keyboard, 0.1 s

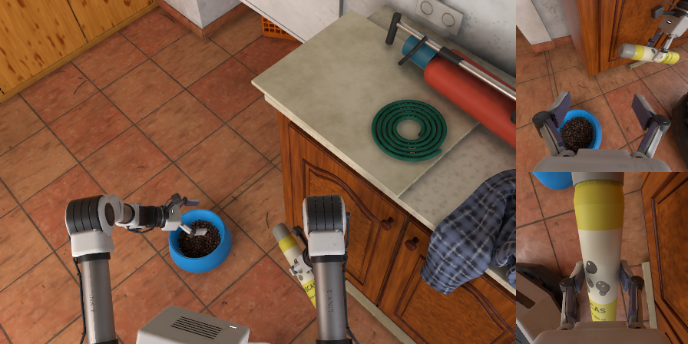R 15 1537 631, -27 95 17, 84 14 53, 54. L -294 1417 758, 81 54 25, 29 1 -96, 96. Camera 1807, -7 84 54, 100 8 0

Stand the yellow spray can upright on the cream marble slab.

R> a1 r23 s7 i1 e1 j2 x10
